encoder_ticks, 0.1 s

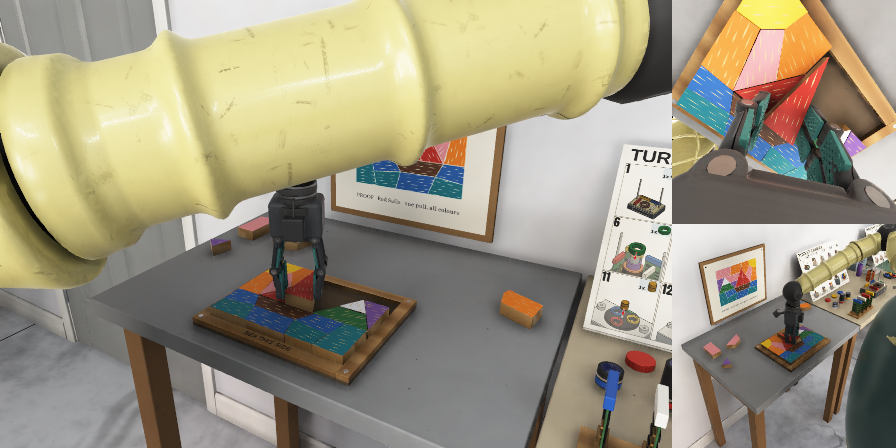R joints 111 50 58 124 -87 -70 -136, 600 -194 59, -1 0 -100, 43 -90 0, 47. Torso joints 653. Base. Camera 0 -597 455, 81 45 -38, 48 -87 -1
3308,2619,2703,3459,1053,1255,501,47,653,0,0,2048

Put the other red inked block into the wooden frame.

3305,2618,2700,3460,1049,1258,505,42,653,0,0,2048
